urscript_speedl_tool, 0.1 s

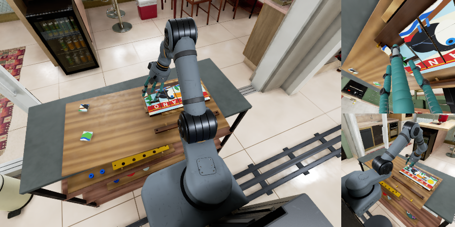R -118 706 620, -37 92 -11, 87 39 29, 66. Base. Camera 767, 0 82 57, 100 0 0

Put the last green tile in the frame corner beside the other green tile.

speedl(in_tool([0.020, -0.140, -0.023, 0.06, 0.03, 0.13]), a=5)
rq_move(113)
set_base([0.000, 0.000, 0.00])
